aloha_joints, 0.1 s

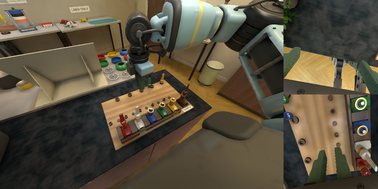R joints 147 40 -102 108 -74 88 -26, 495 -180 185, 0 -2 -100, -100 -3 0, 17. L joints 153 58 -94 116 113 -101 60, 438 272 262, 0 0 -100, 0 -100 0, 110. Torso joints 277. Base. Head -29 48. Camera 222 -38 466, 59 -32 -74, -48 -88 0
[2.678, 1.007, -1.635, 2.025, 1.969, -1.769, 1.051, 1.00, 2.562, 0.704, -1.774, 1.884, -1.293, 1.541, -0.453, 0.15, 0.277, 0.000, 0.000, 0.000, -0.504, 0.837]

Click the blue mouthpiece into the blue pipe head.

[2.677, 1.007, -1.636, 2.026, 1.968, -1.768, 1.051, 1.00, 2.518, 0.714, -1.816, 1.771, -1.339, 1.513, -0.605, 0.15, 0.278, 0.000, 0.000, 0.000, -0.503, 0.837]
